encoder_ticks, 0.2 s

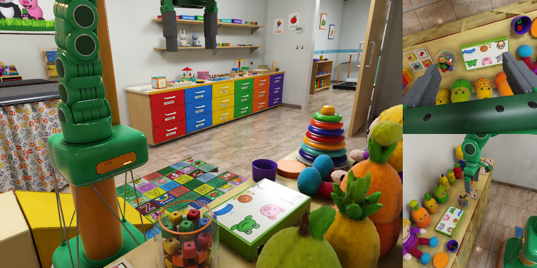R joints -2 4 -3 20 7 30 8, 569 65 1183, 0 3 -100, 8 100 3, 94. Camera 990 -323 1174, -68 66 -32, 70 71 -2
2022,2093,2017,2272,2129,2387,2138,94

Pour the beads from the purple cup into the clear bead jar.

2007,2100,2015,2286,2187,2359,2235,94
